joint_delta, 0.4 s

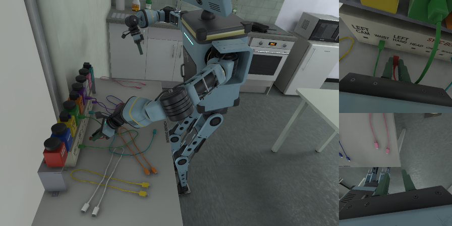R joints 89 82 -83 111 -71 94 -150, 312 -396 205, -32 27 -91, -6 -96 -27, 34. L joints 95 43 -121 93 -158 38 -88, 590 264 53, 69 -7 -72, -10 -100 0, 15. Torso joints 496. Base. Camera 471 1011 798, -23 -75 -62, -97 20 13

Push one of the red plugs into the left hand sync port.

R500499500499500500500500 L500491500485509494496485 B500500500
